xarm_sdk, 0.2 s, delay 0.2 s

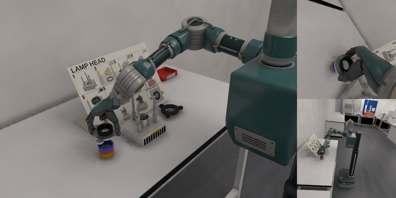R 493 230 105, 1 -1 -100, 86 51 0, 76, tips 15 0 125, 24 91 126, 6 92 125, -11 43 56, -22 42 51. Base. Camera -158 661 643, 62 -62 -48, -72 -69 -4
arm.set_servo_cartesian([492.7, 230.1, 104.5, 179.9, 0.8, 120.4])
arm.set_gripper_position(675)
arm.move_thumb(14.8, 0.4, 124.9)
arm.move_index(23.6, 91.3, 126.1)
arm.move_middle(6.0, 92.0, 125.3)
arm.move_ring(-10.5, 42.9, 55.7)
arm.move_little(-22.1, 42.2, 51.0)
base.move(0.0, 0.0, 0.0)

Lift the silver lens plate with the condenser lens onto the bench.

arm.set_servo_cartesian([493.7, 235.9, 71.5, 179.5, 0.4, 120.4])
arm.set_gripper_position(545)
arm.move_thumb(15.3, 22.4, 125.0)
arm.move_index(22.6, 81.8, 126.6)
arm.move_middle(6.2, 80.5, 124.3)
arm.move_ring(-10.7, 43.3, 55.4)
arm.move_little(-21.4, 41.3, 50.7)
base.move(0.2, 0.0, 0.0)
